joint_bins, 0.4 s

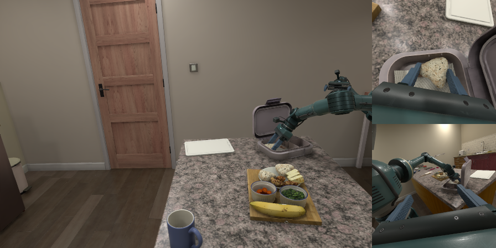R joints 36 24 -10 108 -61 88 -44, 383 -75 255, -27 96 -7, 96 27 1, 110. L joints -51 107 29 113 -128 65 100, 457 477 37, 39 43 -81, 75 -67 0, 63. Torso joints 503. Base. Camera -221 1544 597, 76 -57 -32, -62 -78 -7

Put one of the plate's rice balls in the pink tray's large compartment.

128 128 128 128 128 128 128 255 127 129 128 128 128 127 129 175 128 128 128 128
